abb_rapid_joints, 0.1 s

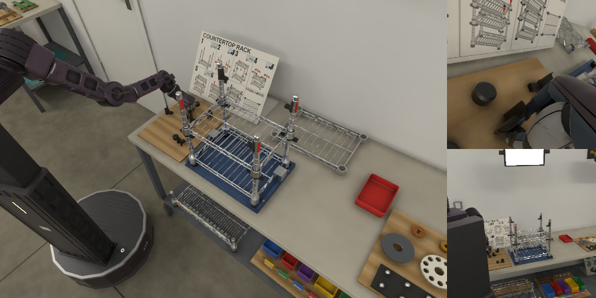R joints 25 22 3 47 -19 -66 87, 470 -457 25, 5 1 -100, -1 -100 -1, 3, tips 13 28 104, 13 50 106, 5 37 56, -8 34 50, -18 33 45. Torso joints 793. Base. Camera -460 -921 934, 61 21 -76, 25 -97 -6
MoveAbsJ [24.8,21.5,3.3,47.1,-19.3,-65.8,87.0], vmax, fine, tool0;
g_MoveTo 3.0;
Set_thumb [13.0,28.1,104.4];
Set_index [13.0,50.2,105.7];
Set_middle [5.3,37.2,55.6];
Set_ring [-8.1,33.7,49.9];
Set_little [-17.8,33.5,44.7];
Set_torso [793.3];
Set_base [0.0,0.0,0.0];

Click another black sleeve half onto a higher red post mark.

MoveAbsJ [21.7,22.5,4.9,59.0,-17.5,-73.8,82.9], vmax, fine, tool0;
g_MoveTo 0.4;
Set_thumb [13.8,37.2,101.4];
Set_index [14.3,41.1,102.5];
Set_middle [5.3,37.2,54.2];
Set_ring [-8.1,33.7,48.8];
Set_little [-17.6,33.9,44.0];
Set_base [0.1,0.2,0.0];
